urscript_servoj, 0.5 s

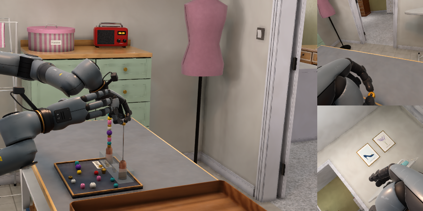R joints -31 18 28 134 -81 27 -163, 434 -309 352, 69 72 -2, 70 -66 27, 96, tips 17 -13 122, 29 106 124, 6 107 125, -18 107 121. L joints 76 24 -72 93 41 -92 133, 624 -89 207, 19 -35 -92, -73 -67 10, 0, tips 18 -34 108, 25 -57 109, 6 -44 68, -13 -41 61. Torso joints 708. Base. Camera 78 -1494 640, 42 88 -23, 90 -43 4
servoj([-0.5495, 0.3166, 0.4878, 2.3458, -1.4098, 0.4684, -2.8477]) # right
rq_move(0) # right
set_thumb([0.017, -0.013, 0.122]) # right
set_index([0.029, 0.106, 0.124]) # right
set_middle([0.006, 0.107, 0.125]) # right
set_ring([-0.018, 0.107, 0.121]) # right
servoj([1.3213, 0.4266, -1.2505, 1.6240, 0.7204, -1.6103, 2.3135]) # left
rq_move(254) # left
set_thumb([0.018, -0.034, 0.108]) # left
set_index([0.025, -0.057, 0.109]) # left
set_middle([0.006, -0.044, 0.068]) # left
set_ring([-0.013, -0.041, 0.061]) # left
set_torso([0.708])
set_base([0.000, 0.000, 0.0000])

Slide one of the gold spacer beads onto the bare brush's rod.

servoj([-0.5493, 0.3160, 0.4876, 2.3453, -1.4093, 0.4688, -2.8488]) # right
servoj([1.2431, 0.3933, -1.3491, 1.5658, 0.6334, -1.5079, 2.3661]) # left
rq_move(255) # left
set_thumb([0.017, -0.036, 0.107]) # left
set_index([0.025, -0.054, 0.108]) # left
set_middle([0.006, -0.044, 0.069]) # left
set_base([0.000, 0.000, 0.0002])
